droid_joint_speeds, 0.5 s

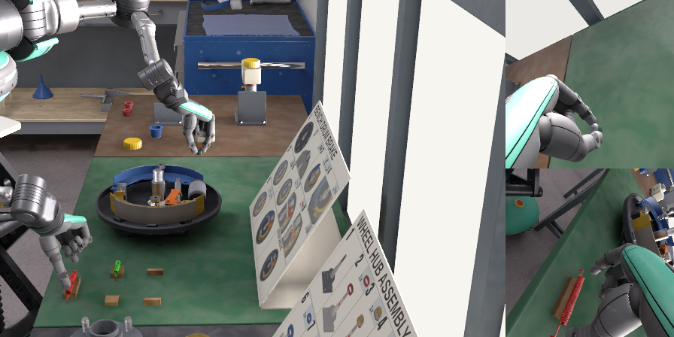R joints 50 52 -52 87 102 -78 -103, 479 -210 46, 24 11 -96, -48 88 -2, 53, tips 15 0 124, 15 94 125, 6 43 74, -10 40 66, -21 39 60. L joints 96 72 -110 122 45 -87 113, 441 343 91, -1 -1 -100, -55 -83 1, 1, tips 15 -35 124, 16 -59 125, 6 -44 65, -10 -41 57, -22 -41 52. Torso joints 272. Base. Camera 1338 -1214 800, -40 83 -39, 90 44 2

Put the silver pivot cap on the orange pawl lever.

[0.00, 0.00, 0.00, 0.00, 0.00, 0.00, 0.00, 0.45, 0.000, 0.000, 0.000, 0.000, 0.000, 0.000, 0.000, 0.000, 0.000, 0.000, 0.000, 0.000, 0.000, 0.000, 0.000, 0.13, -0.42, 0.10, -0.01, 0.10, 0.33, -0.69, 1.00, 0.000, 0.000, 0.000, 0.000, 0.000, 0.000, 0.000, -0.002, -0.001, -0.002, -0.005, -0.003, 0.000, 0.000, 0.000, 0.001, 0.000, 0.000, 0.000]
